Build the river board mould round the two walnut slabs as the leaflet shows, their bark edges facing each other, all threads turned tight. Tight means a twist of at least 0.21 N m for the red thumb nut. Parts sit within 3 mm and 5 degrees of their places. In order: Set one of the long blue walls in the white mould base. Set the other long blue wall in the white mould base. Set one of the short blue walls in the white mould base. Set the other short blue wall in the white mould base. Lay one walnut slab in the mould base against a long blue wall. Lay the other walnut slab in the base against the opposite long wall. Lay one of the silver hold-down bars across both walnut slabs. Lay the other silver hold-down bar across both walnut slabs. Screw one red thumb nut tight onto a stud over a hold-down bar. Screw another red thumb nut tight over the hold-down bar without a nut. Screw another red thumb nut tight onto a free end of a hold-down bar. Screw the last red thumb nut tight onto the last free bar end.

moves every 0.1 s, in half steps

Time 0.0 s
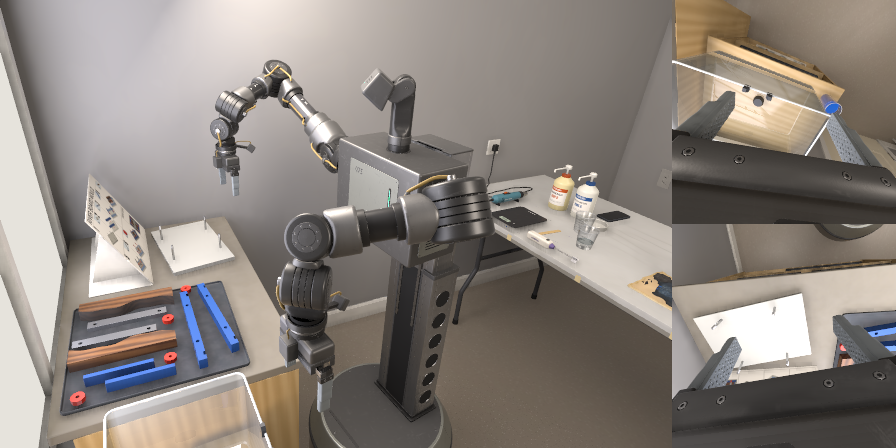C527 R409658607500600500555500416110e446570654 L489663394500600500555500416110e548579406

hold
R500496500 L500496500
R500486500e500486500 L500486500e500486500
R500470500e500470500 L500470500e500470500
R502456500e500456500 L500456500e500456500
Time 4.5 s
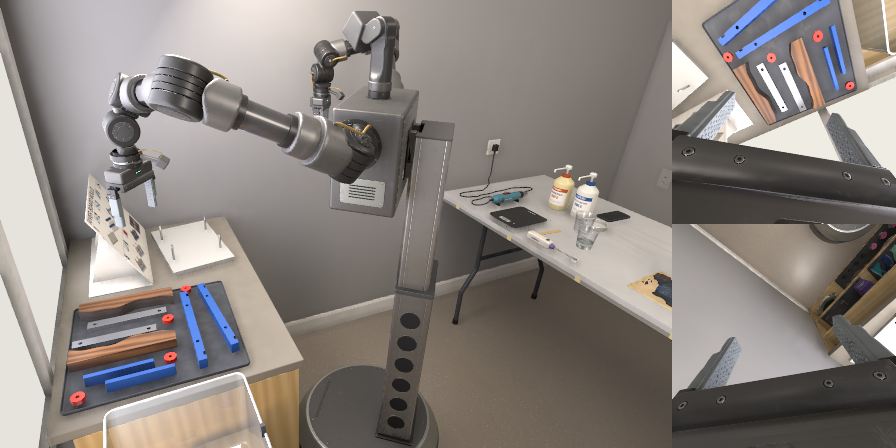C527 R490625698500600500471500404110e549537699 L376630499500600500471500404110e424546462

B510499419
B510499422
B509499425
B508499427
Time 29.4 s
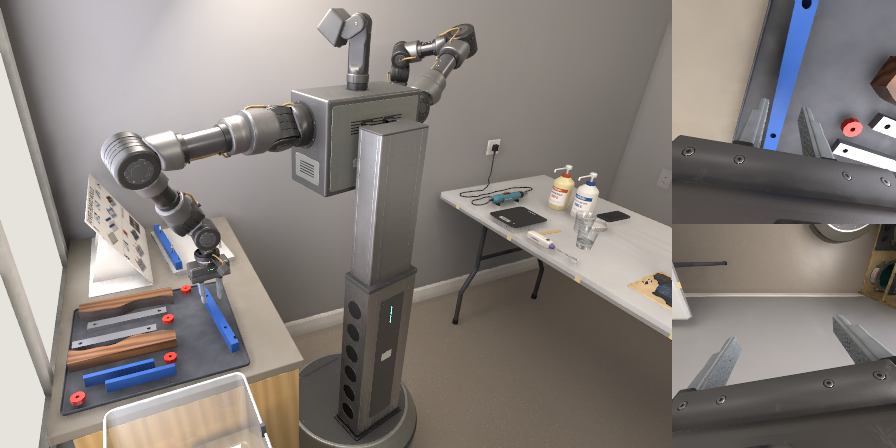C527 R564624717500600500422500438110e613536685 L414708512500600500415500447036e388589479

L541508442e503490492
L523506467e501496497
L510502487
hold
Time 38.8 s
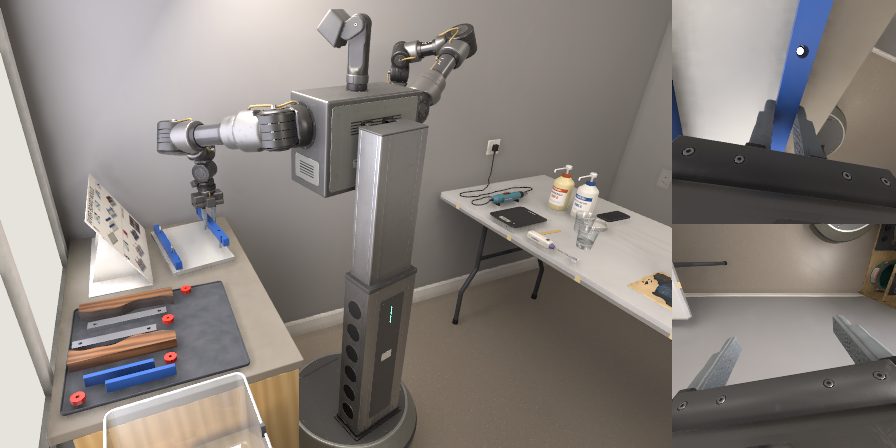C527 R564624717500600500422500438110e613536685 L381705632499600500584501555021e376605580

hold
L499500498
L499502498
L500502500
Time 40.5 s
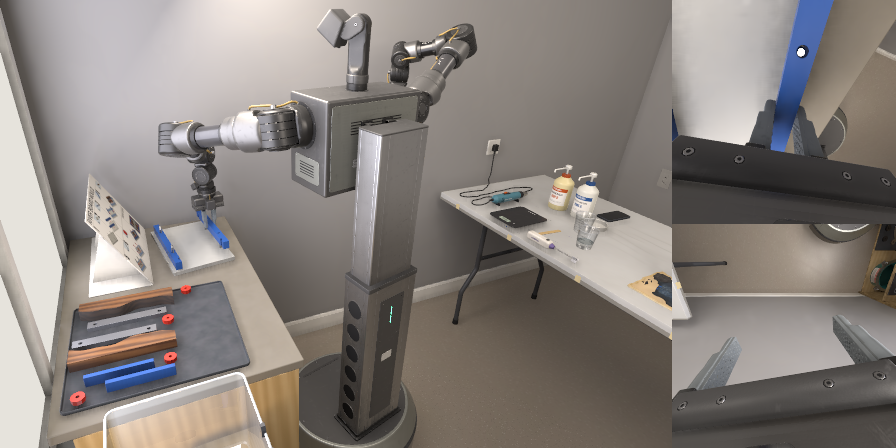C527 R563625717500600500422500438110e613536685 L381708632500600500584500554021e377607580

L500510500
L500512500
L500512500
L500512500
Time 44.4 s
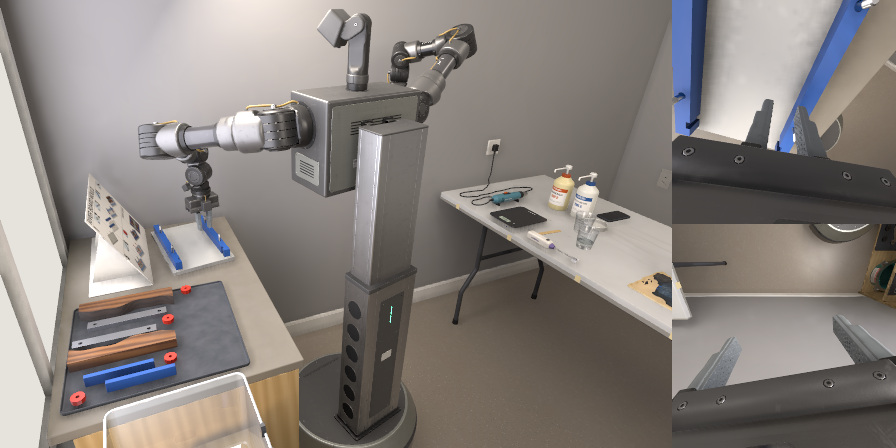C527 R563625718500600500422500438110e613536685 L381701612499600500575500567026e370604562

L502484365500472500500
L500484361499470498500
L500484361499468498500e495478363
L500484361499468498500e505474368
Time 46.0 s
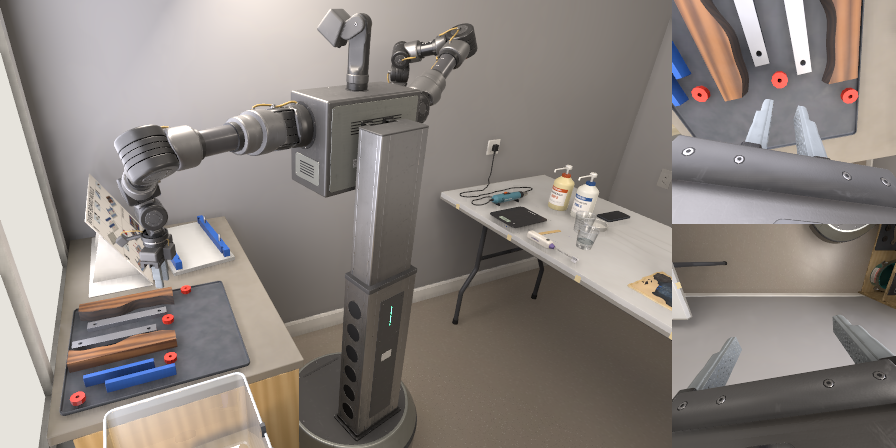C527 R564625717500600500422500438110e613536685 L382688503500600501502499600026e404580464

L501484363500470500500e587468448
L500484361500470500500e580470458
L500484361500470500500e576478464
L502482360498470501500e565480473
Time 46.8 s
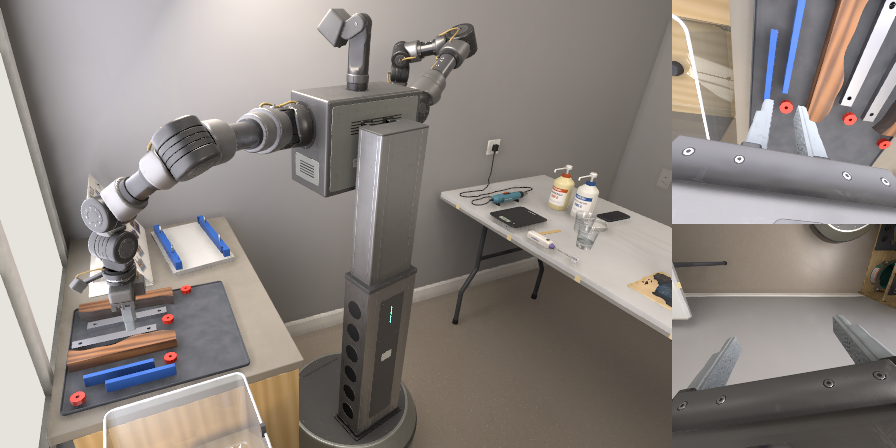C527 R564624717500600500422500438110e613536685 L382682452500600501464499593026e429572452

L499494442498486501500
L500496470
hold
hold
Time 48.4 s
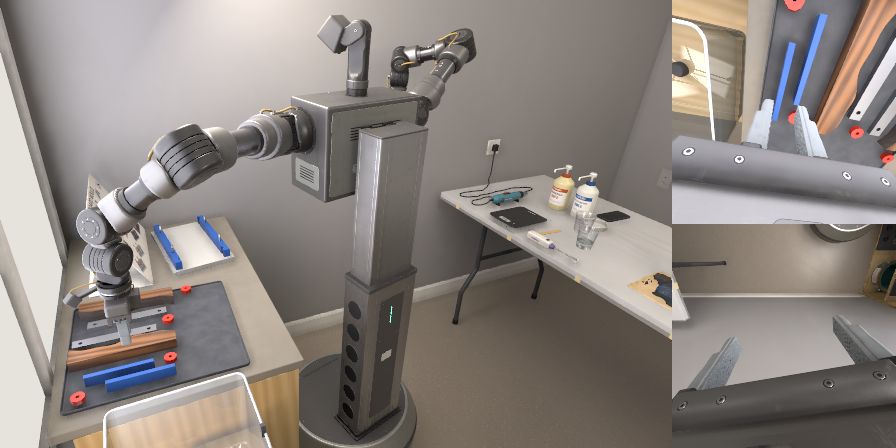C527 R564630717500600500422500438110e613541685 L382687447500600500460500592026e429576452

R500556500e501552502 L500556500e496554502
R500554500e501550502 L500554500e498554501
R500546500e500546500 L500546500e500548500
R500544500e500546500 L500544500e500546500
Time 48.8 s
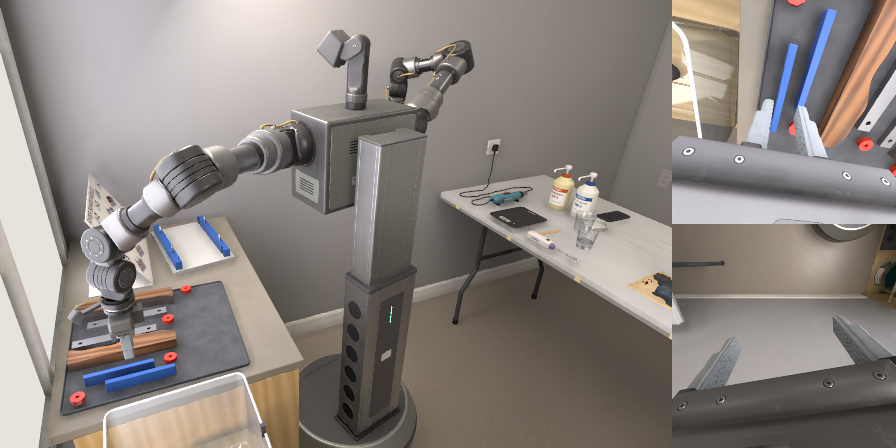C527 R563641717500600500422500438110e613550686 L382698447499600500460500592026e429586452

R500544500e500546500 L500544500e500544500
R500544500e500546500 L500544500e500546500
R500544500e500544500 L500544500e500544500
R500538500e501540497 L500536500e502540499
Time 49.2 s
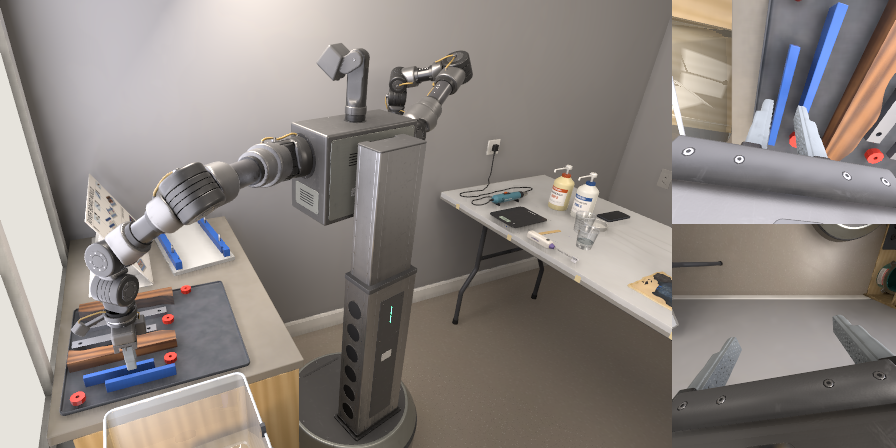C527 R563649717500600500422500438110e613559686 L382706447499600500460500592026e429595452

R500524500e500530494 L502524499e503528501
Re500514496 Le503512501
hold
hold
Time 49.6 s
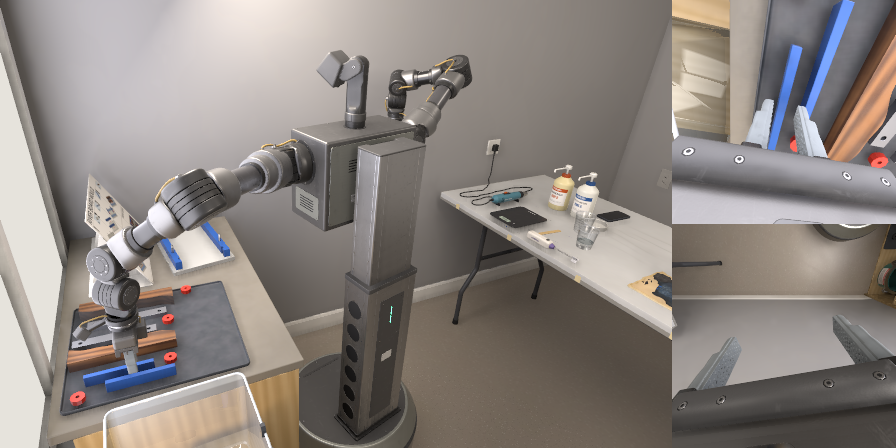C527 R563651717500600500422500438110e613563685 L382708447499600500460500592026e429598452

hold
L498500501
L498502501
L501516502
L503532501
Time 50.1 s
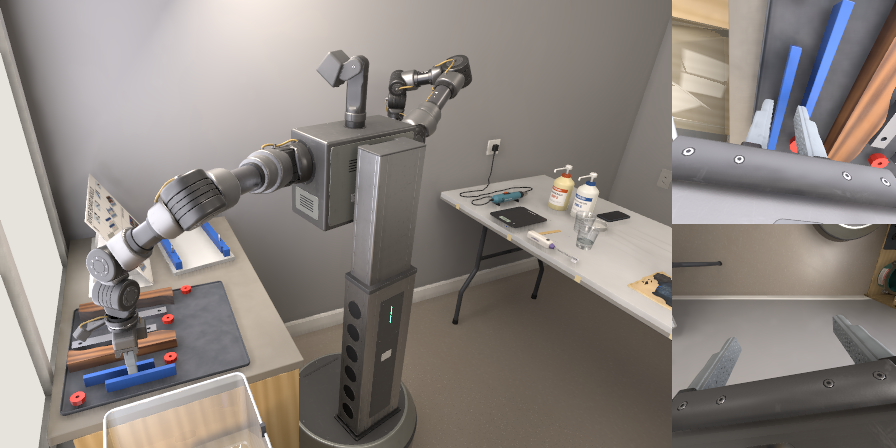C527 R563651717500600500422500438110e613563685 L382709447500600500460500592026e429599452

L503540501
L502538499
L500534500500502500500
L500530500500502500474
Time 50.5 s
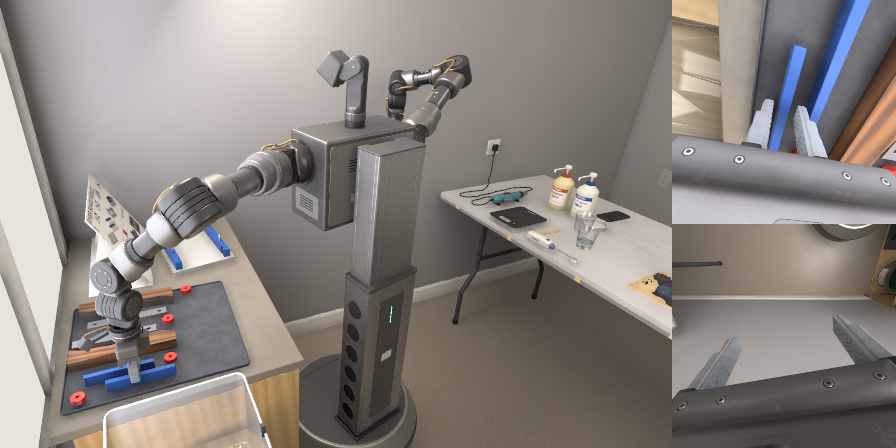C527 R563651717500600500422500438110e613563685 L382717447500600500460500592026e427604452

L500520500
hold
L500500500
hold
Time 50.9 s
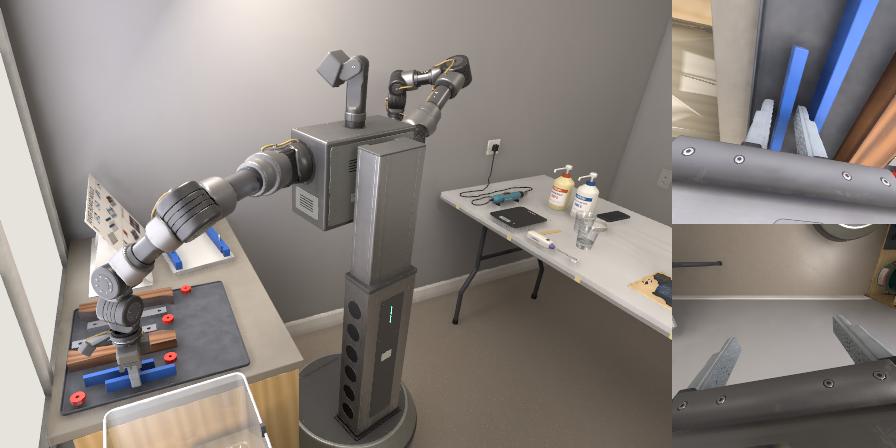C527 R563651717500600500422500438110e613563685 L382719447499600500461499592026e426605452

hold
hold
hold
L500496500
L500476500
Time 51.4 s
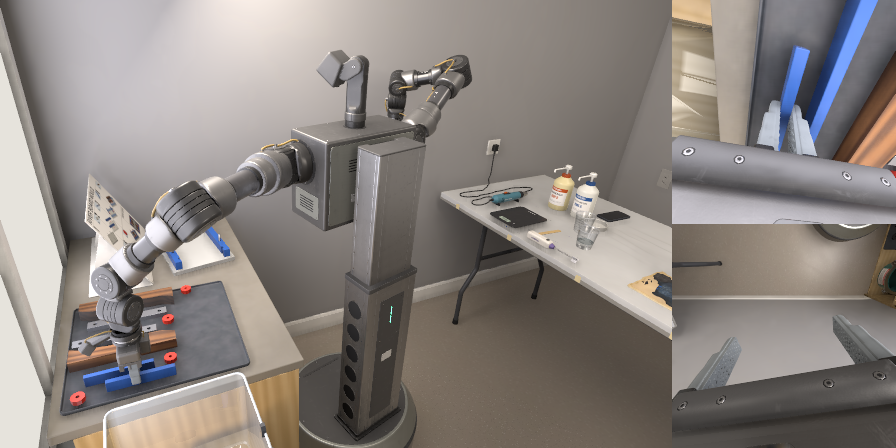C527 R563651717500600500422500438110e613563685 L382719447499600500461499592011e426605452

L501454502e518470497
L500434506500502500500e523458497
L500430515500506500500e517458499
L495444530500512500500
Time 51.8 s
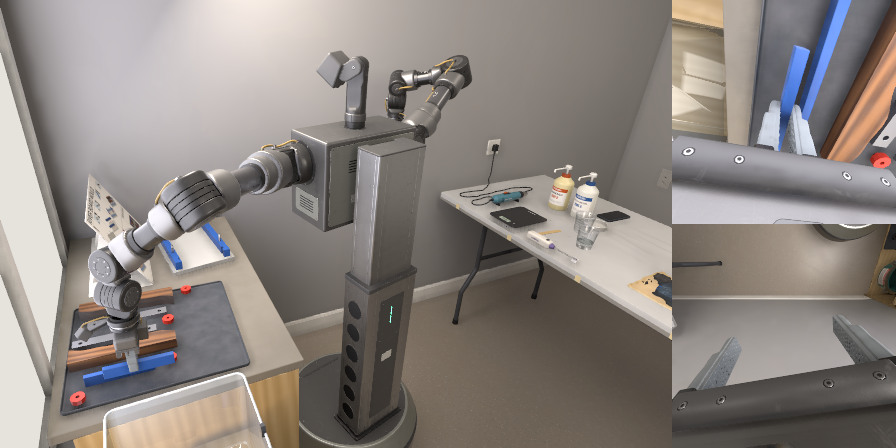C527 R563651717500600500422500438110e613563685 L382708448499600500462500593011e430598452

L492468549500520500500
L486484575502532499500
L482488601501544497500
L479488621499552498500e456494519
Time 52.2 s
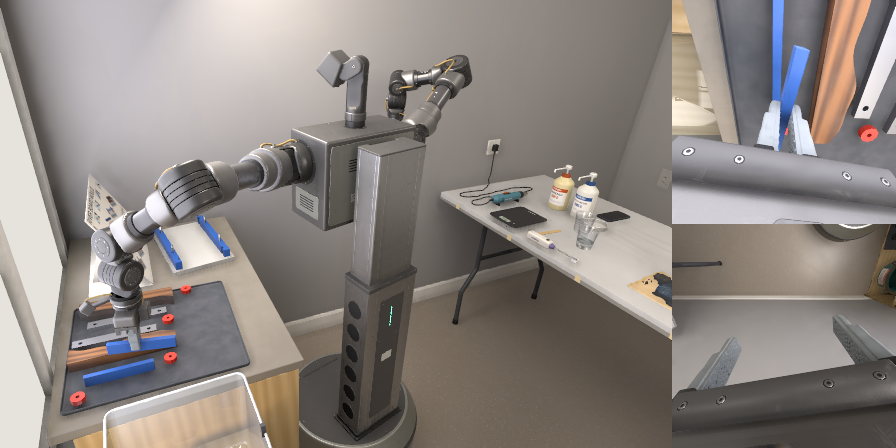C527 R563651717500600500422500438110e613563685 L379703462500600501481499598011e426593454

L480486634500556500500
L477486637500558500500
L479488635502558499500
L477490637502560499500e427522537
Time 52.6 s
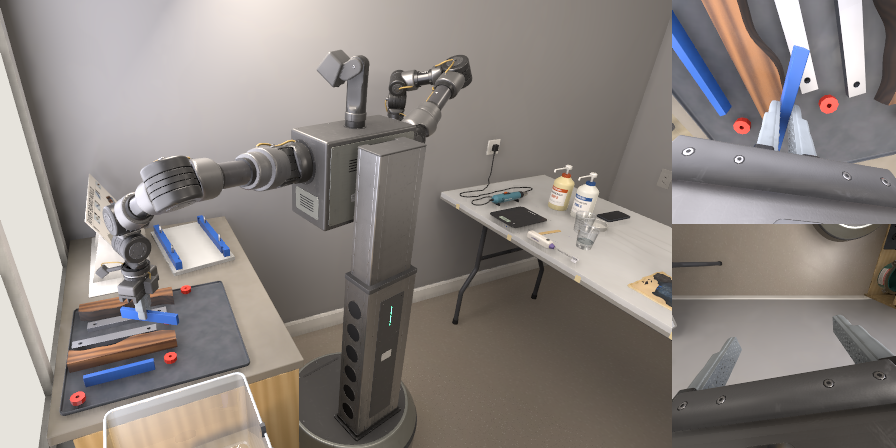C527 R564651717500600500422500438110e613563685 L375700488500600500521500598011e415594459

L477490637500558500500e424534541
L476488638500558500500
L477488637500558500500
L477492637500558500500
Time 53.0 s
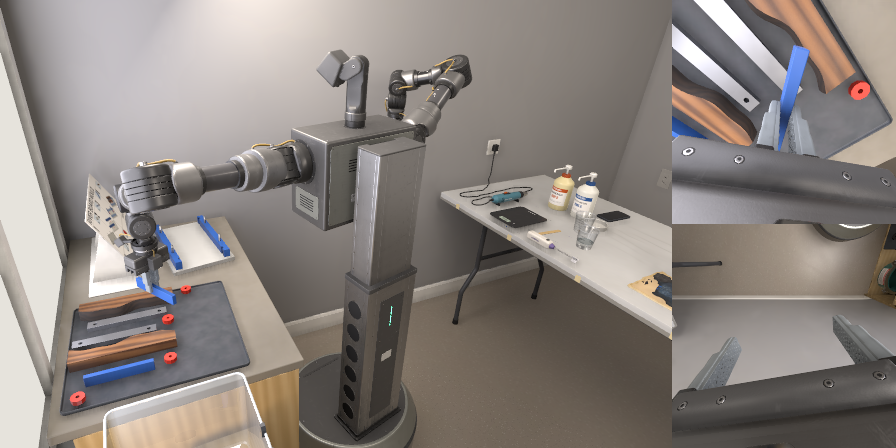C527 R563651717500600500422500438110e613563685 L371698515500600500557500582011e399601469

L478492639500558500500
L478494639500558500500
L477494631500556500500
L483496605500544500500
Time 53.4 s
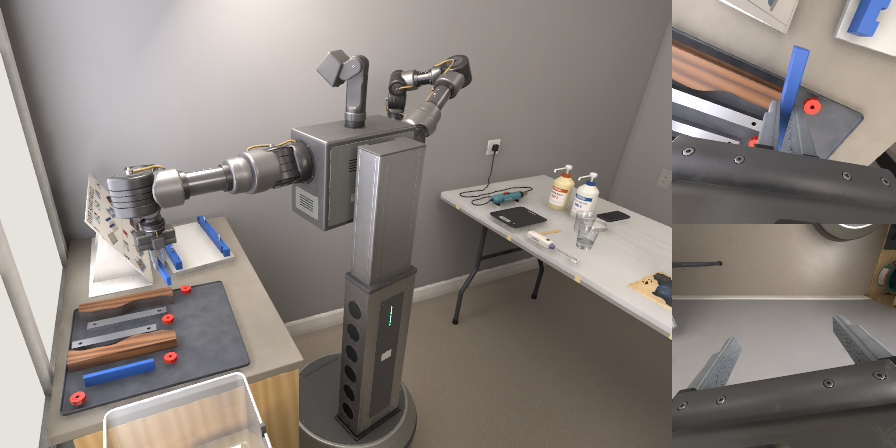C527 R563651717500600500422500438110e613563685 L366697542500600500584500554011e382612486

L488496574500532500500e459524563
Re500498500 L492498553500524500500e473504548
L492496549500522500500e477496542
L492498549500520500500e476500547
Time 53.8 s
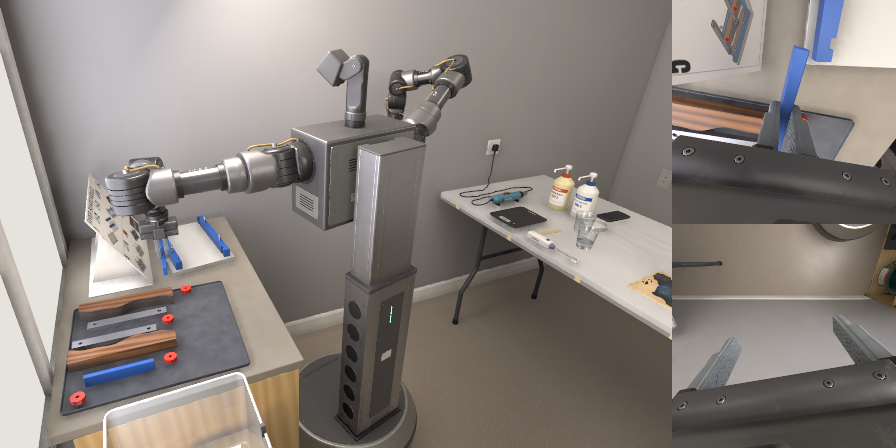C527 R563651717500600500422500438110e613563685 L364696555500600500593500536011e375615498

L489498572500530500500e470496567
L483498605500544500500e461484599
L480496632500556500500e457466629
Re500504500 L478496639500558500500e465452643
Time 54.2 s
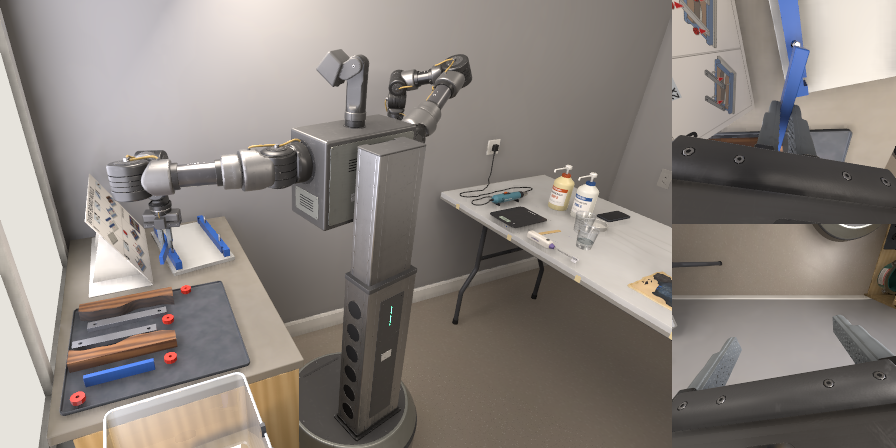C527 R563651717500600500422500438110e613563685 L361696573501600500600499510011e368612516

L476496638500558500500e478446648
L477496636501558502500e490458641
L477498636501560502500
L478498637502560499500
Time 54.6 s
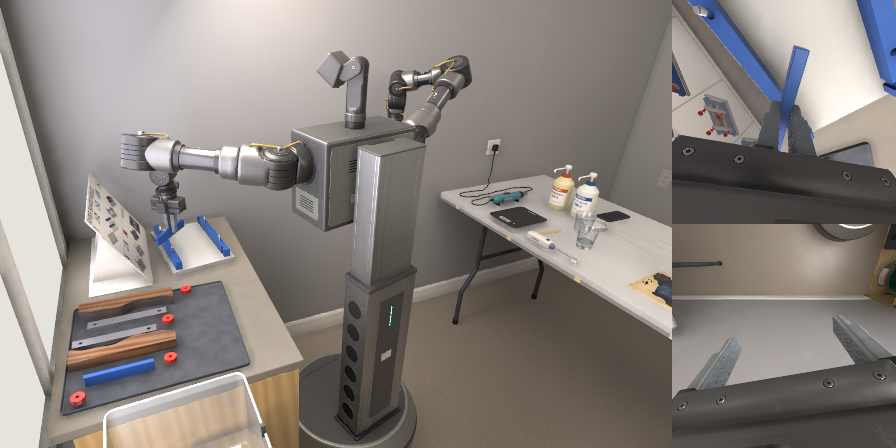C527 R564651717500600500422500438110e613564685 L357696600500600499595500470011e366604545

R500498500 L477498637502558499500
L479500637500558500500
L481500631501556502500
L481500625501554502500
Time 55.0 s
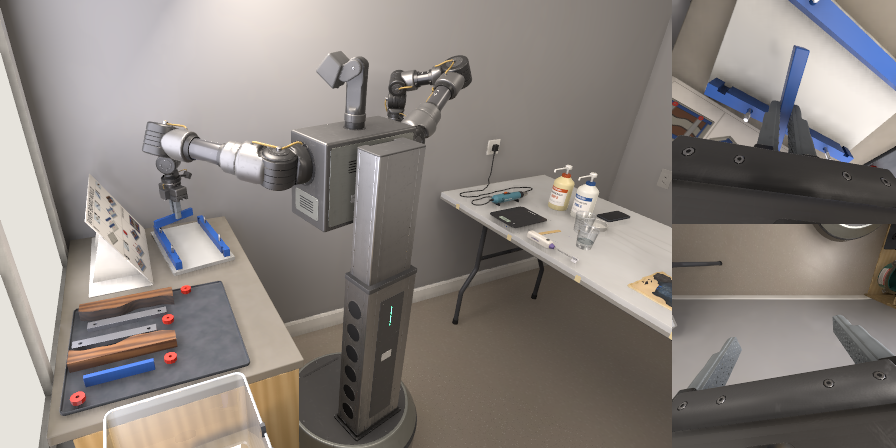C527 R563651717500600500422500438110e613564685 L352695627501600499576499435011e372604574

L483502605501544502500
L486506580500534500500
L491522551500522500500
L493542531501514502500
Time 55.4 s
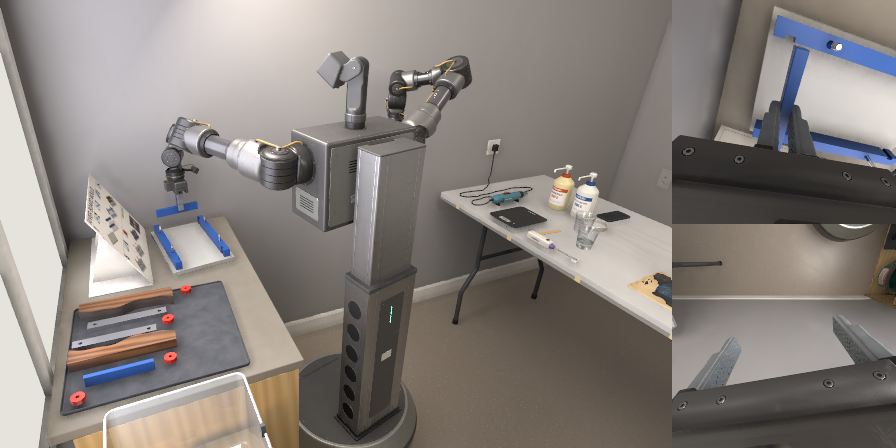C527 R564651718500600500422500438110e613564685 L350697644501600499558499419011e383608596

L497554514501508502500
L497554503
L497540499
hold
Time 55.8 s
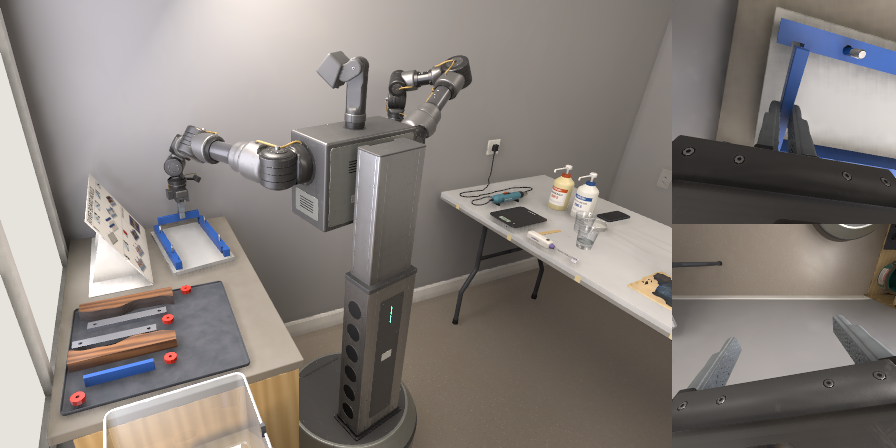C527 R563651717500600500422500438110e613564685 L349707646500600499555499416011e386616600

hold
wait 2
L500500500
hold
L502502499
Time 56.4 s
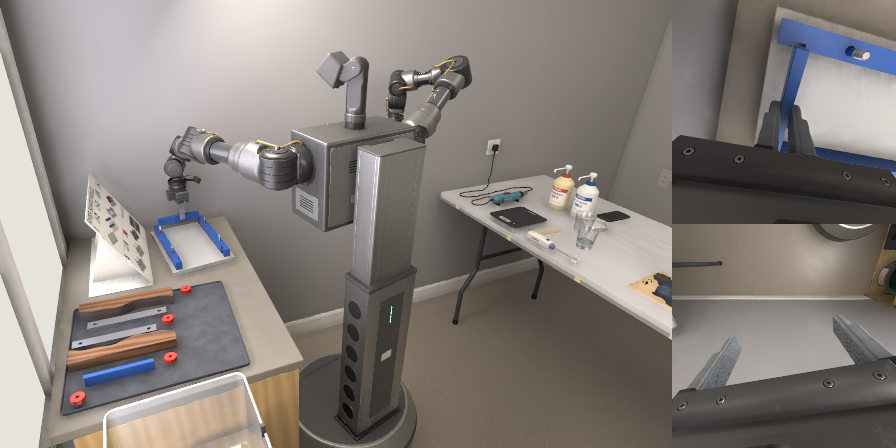C527 R564651717500600500422500438110e613564685 L349707646500600500555500417011e386617600

L504504498
L502506499
L500508500
L500510500
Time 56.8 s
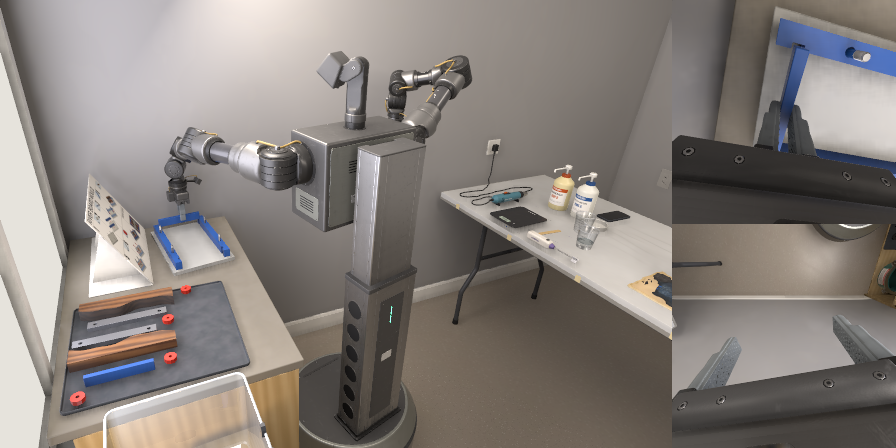C527 R564651717500600500422500438110e613564685 L349708646500600499555499417011e386617600

L500512500
L500512500
L500512500
L500512500
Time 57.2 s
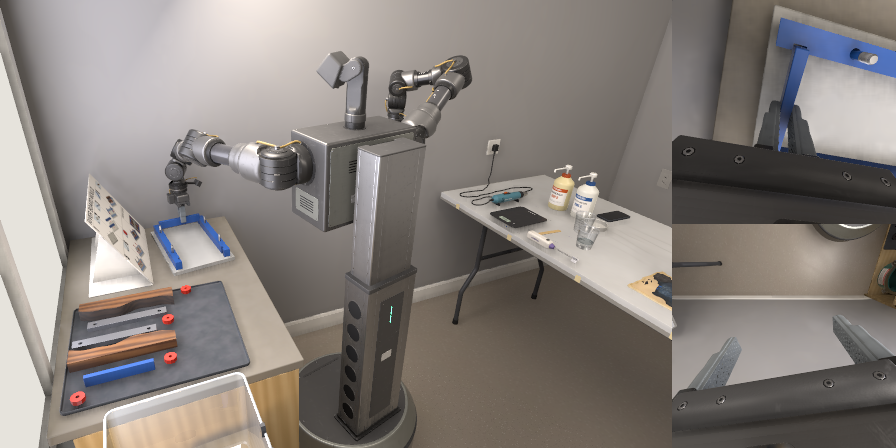C527 R564651717500600500422500438110e613564685 L349711646500600499555499416011e387619601

L500512500
L500512500
L499512498
L500512500
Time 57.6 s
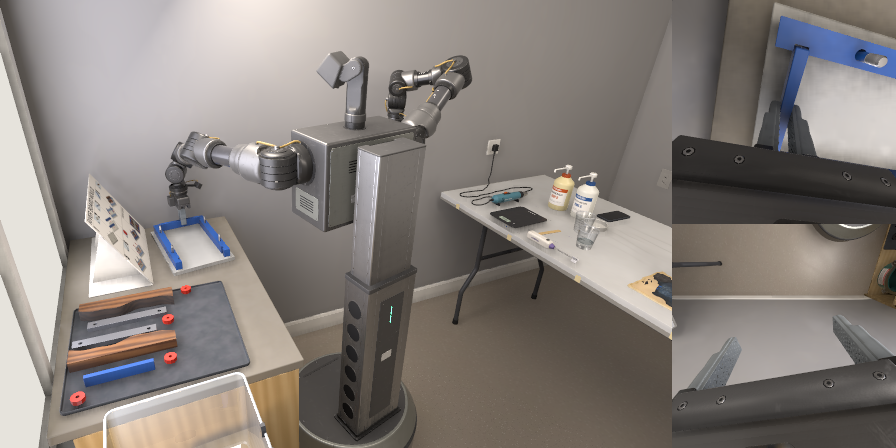C527 R564651717500600500422500438110e613564685 L349713646500600499555499417011e388621601

L500510500
L500512500
L500512500
L502510499
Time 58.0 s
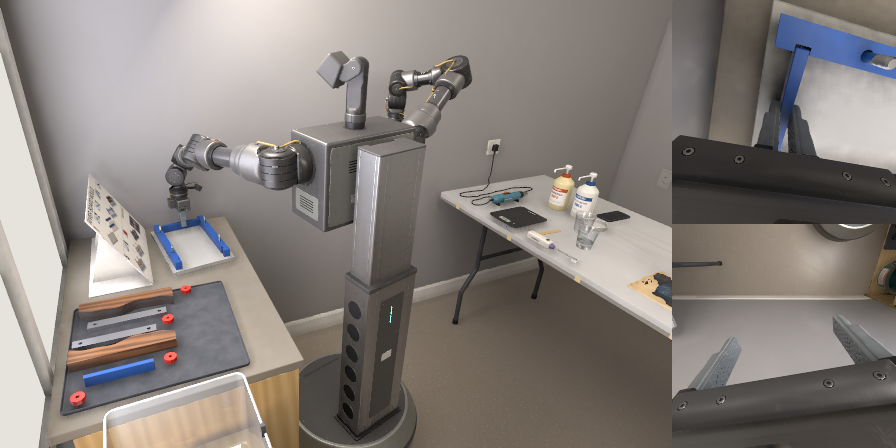C527 R564651717500600500422500438110e613564685 L349716646500600500555500417011e388623602

L500500500
hold
hold
hold
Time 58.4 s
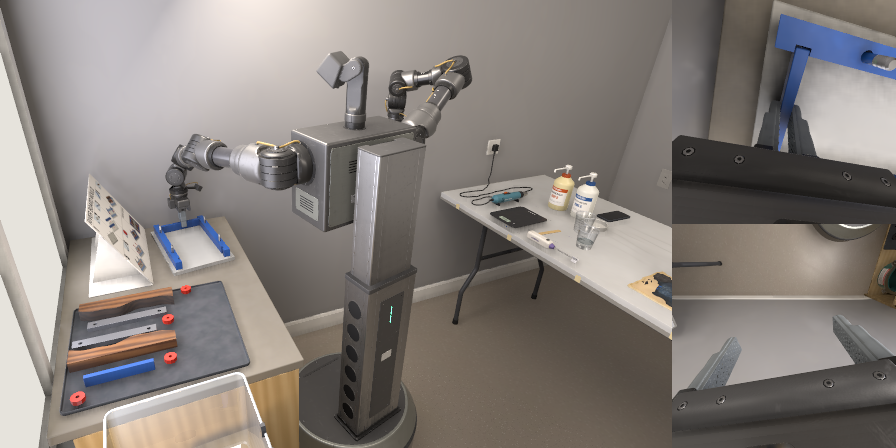C527 R564651717500600500422500438110e613564685 L349716646500600500555500417011e388623602

hold
hold
L500500500500500500515
hold
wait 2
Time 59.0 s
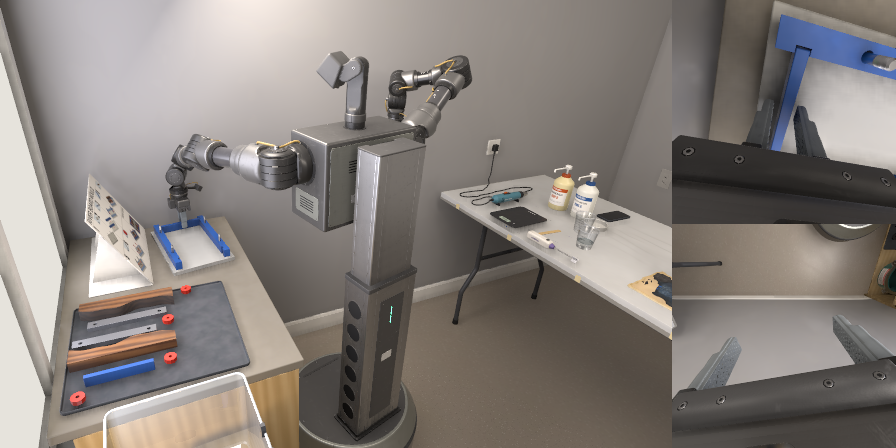C527 R564651717500600500422500438110e613564685 L349716646500600500555499417026e389623602

L499496498
L501478497
L499454498
L500434496500498500500
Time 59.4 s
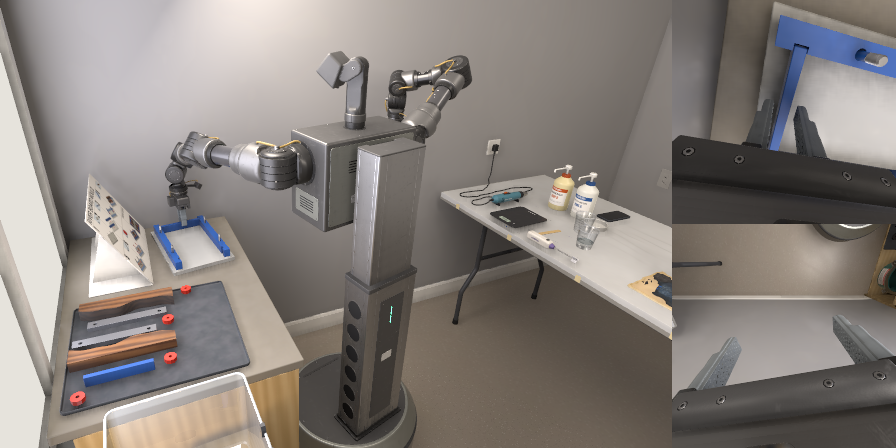C527 R563651717500600500422500438110e613564685 L349712646500600500555500416026e387620600

L502426488500494500500
L504442474500488500500
L504466457500482500500
L504486431499472498500
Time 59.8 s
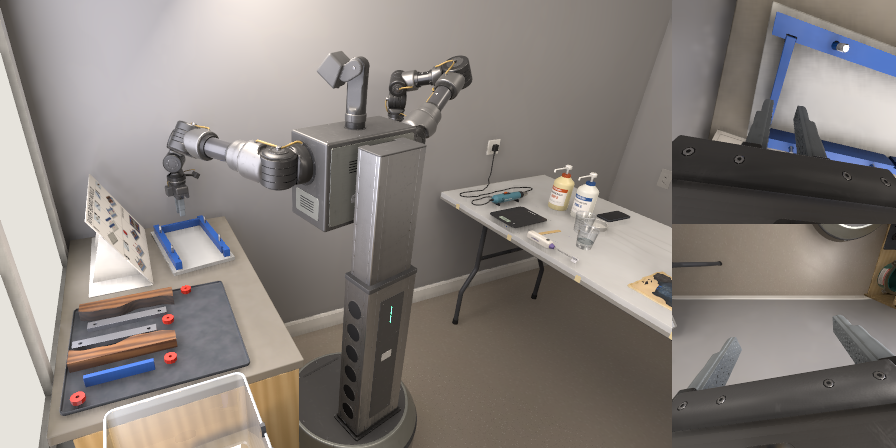C527 R564651717500600500422500438110e613564685 L350701642500600500561500421026e380610592

L507494408499460498500
L510498385500450500500
L513498371500444500500
L514500362500442500500
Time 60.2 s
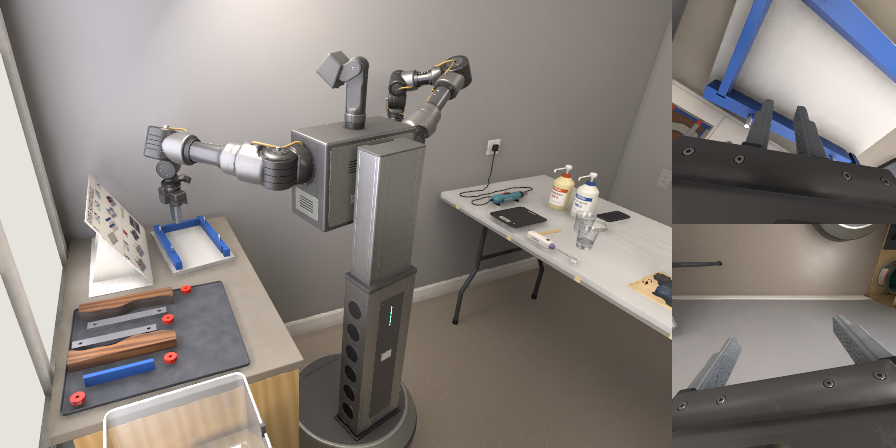C527 R563651717500600500422500438110e613564685 L351700621500600500582500443026e369608567

L513500360500440500500
L513502360500440500500
L514500362499438498500
L515502361499438498500
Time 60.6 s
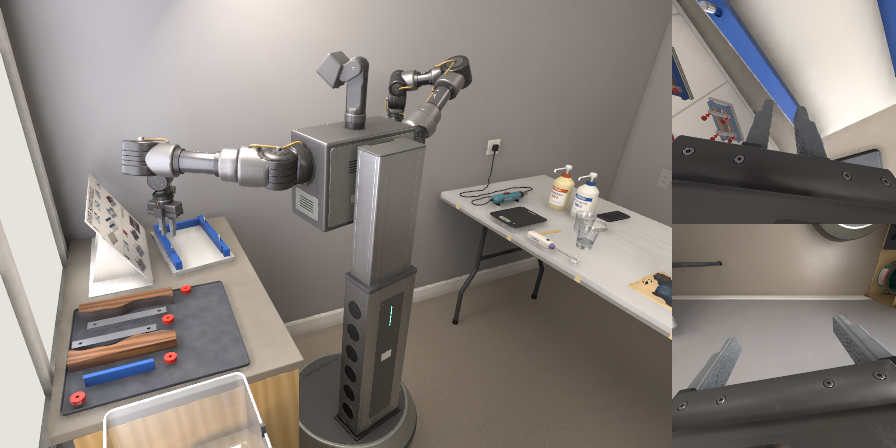C527 R564651717500600500422500438110e613564685 L354700593500600500598500481026e365609538

L514502362499440498500
L513504360500440500500
L513504360500440500500
L513504360500440500500
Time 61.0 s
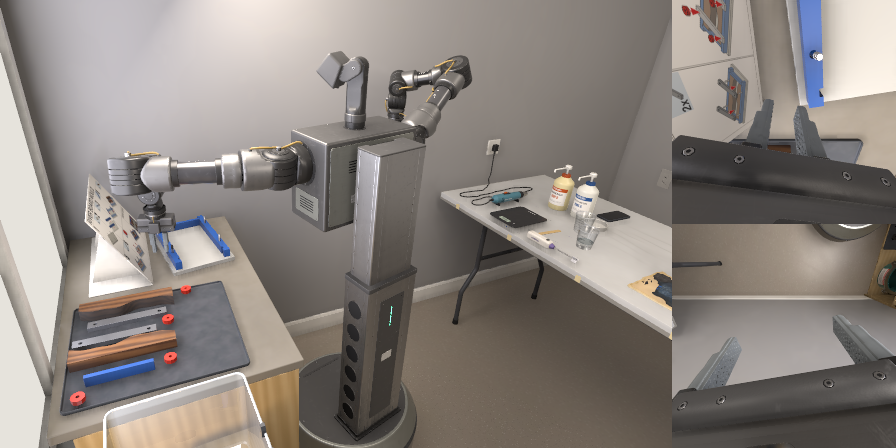C527 R564651717500600500422500438110e613564685 L356701566500600500597500522026e370612511

L513504360499440498500
L513506360499438498500
L514506362500440500500
L514508362500440500500
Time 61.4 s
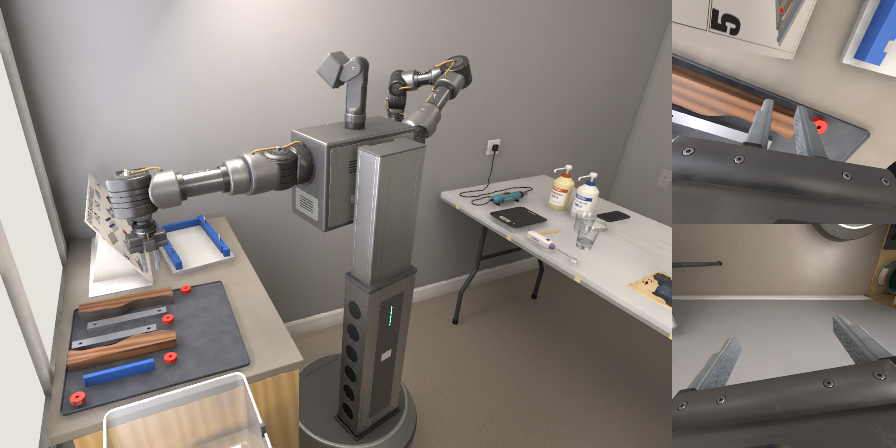C527 R564651717500600500422500438110e613564685 L359702539500600500580500560026e382614487

L514510362500440500500
Re502500499 L514510364498440501500e579492415
Re498500501 L513508360498440501500e577470426
L511506361498440501500e575464436
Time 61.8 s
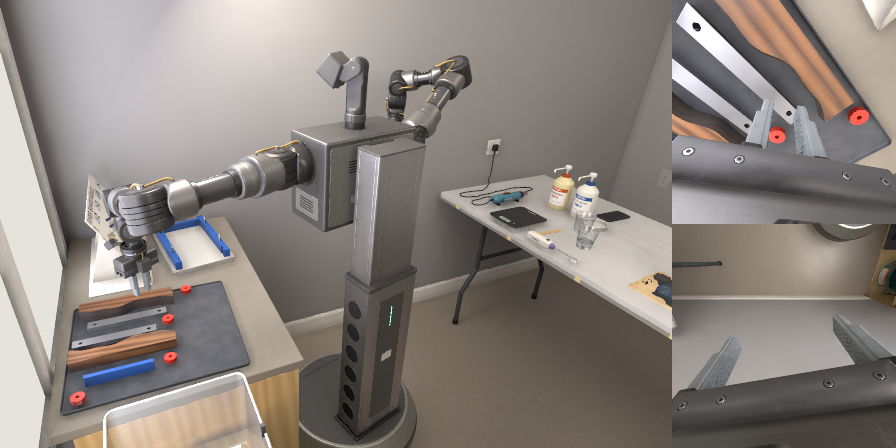C527 R564651717500600500422500438110e613564685 L362703512500600500549500587026e398613469

L511508361500440500500e576478442
L513510365500440500500
L514512362500440500500
L512510363500440500500
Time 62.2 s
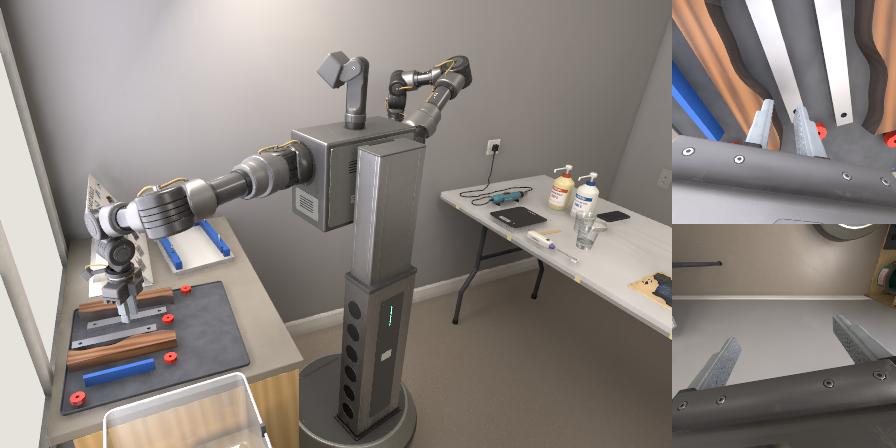C527 R564651717500600500422500438110e613564685 L364705484500600500510500599026e412609459

L512510363500440500500e551502472
L513510371498444501500e540508481
L512510384498450501500e531510485
L508508410498462501500
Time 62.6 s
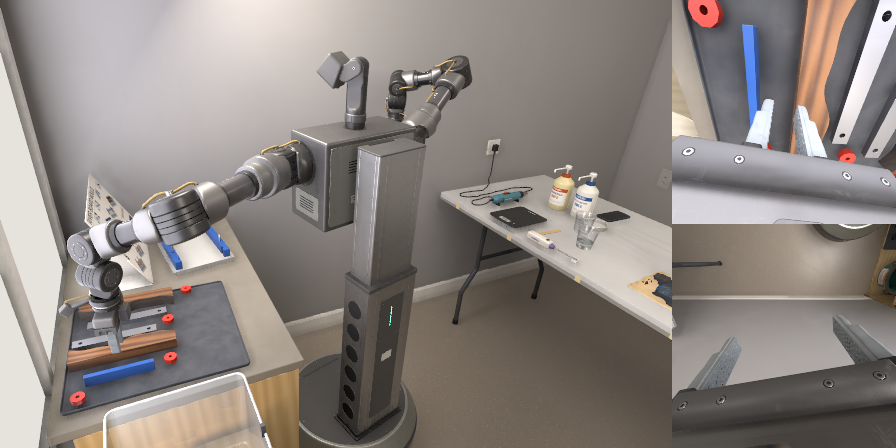C527 R564651717500600500422500438110e613564685 L366707459500600500472500596026e420610454

L506504437500472500500
L503502466500484500500
hold
hold
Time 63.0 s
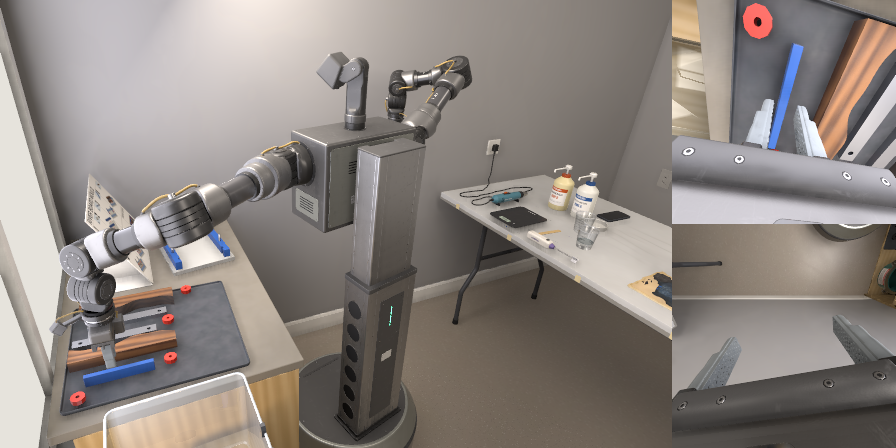C527 R564651717500600500422500438110e613564685 L367708450500600501459500591026e421611454

hold
L500516500
L501534502
L499542503
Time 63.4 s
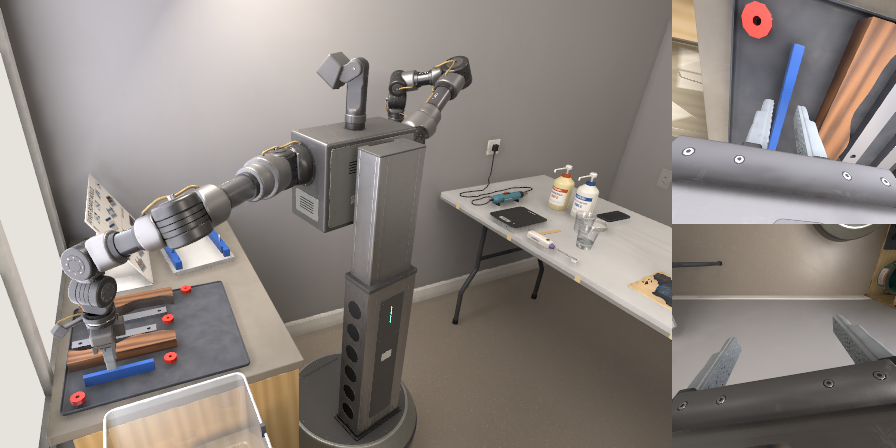C527 R564651717500600500422500438110e613564685 L367711450500600500459500591026e421612454

L499538503
L500534500
L500530500498500501474
L500518500
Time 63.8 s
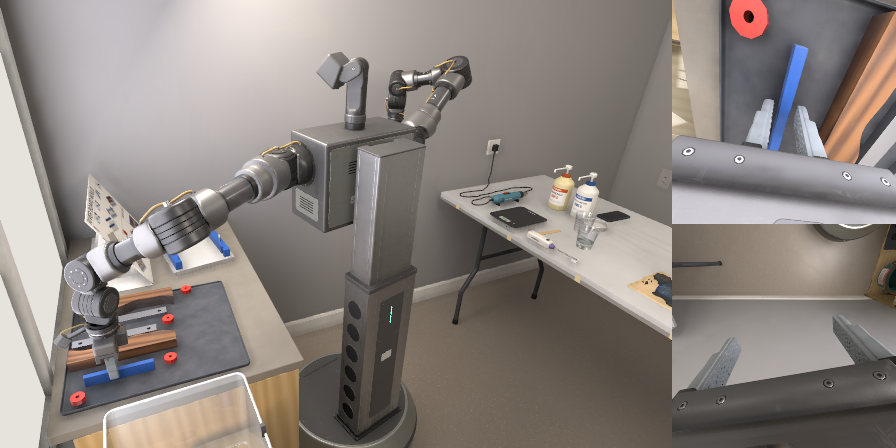C527 R564651717500600500422500438110e613564685 L367718451500600500459500591026e419615455

L500508500
hold
hold
hold
L500496500
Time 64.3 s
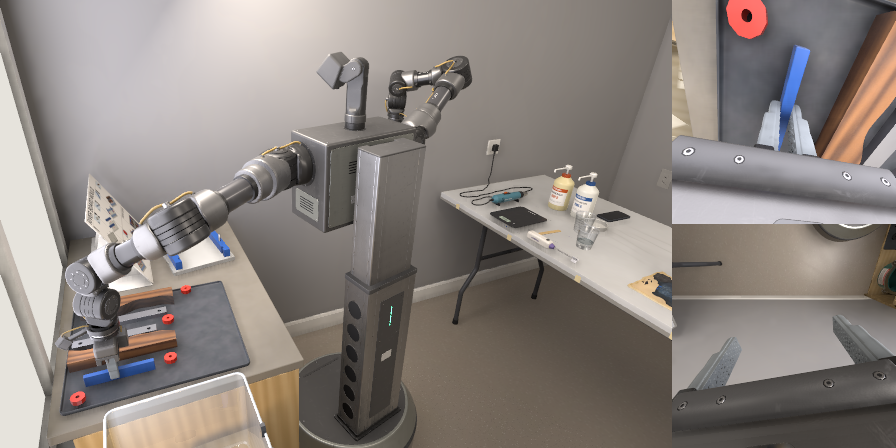C527 R564651717500600500422500438110e613564685 L367719451500600500459500591011e419616455

L500476500
L501452502e517482493
L500434506
L502428514
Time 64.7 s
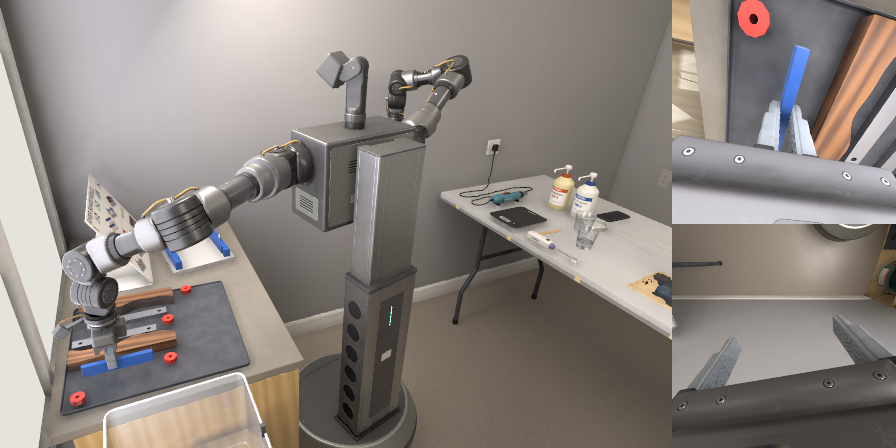C527 R563651717500600500422500438110e613564685 L367710451500600499459500591011e421612454

L504444531
L506466550502498499500
L507480579e502484499
L509482605500496500500e488482507
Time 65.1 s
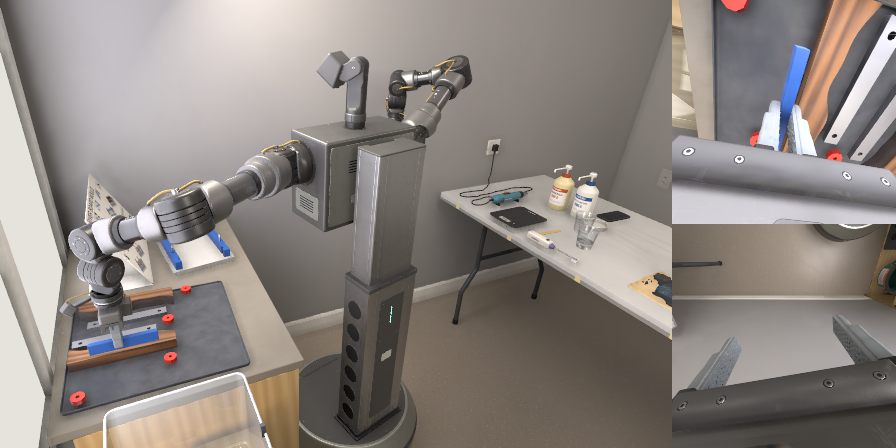C527 R563651717500600500422500438110e613564685 L368702463500600500459500591011e423608453

L511482624500496500500e477478512
L513482635500494500500e463476520
L515482639502494499500
L516482641502494499500e442486533
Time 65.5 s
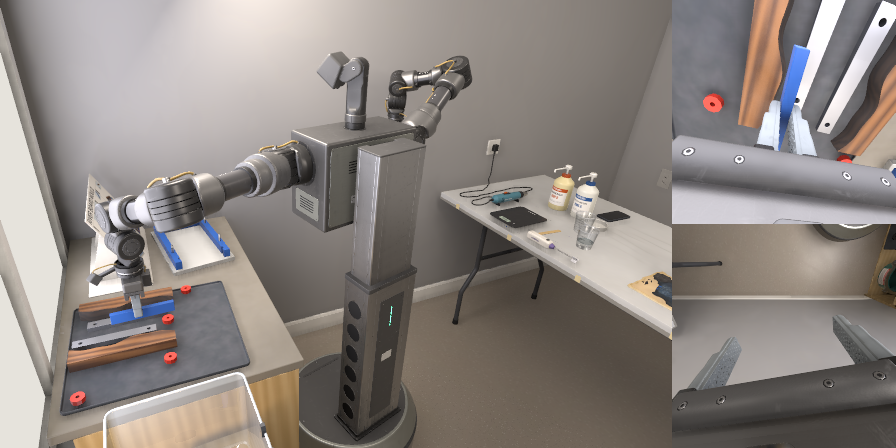C527 R564651717500600500422500438110e613564685 L371699489499600499455500589011e417604457

L516484641e434494539
L517488638502496499500e422494552
L516490641502494499500e416516559
L516492641499494498500e409534567
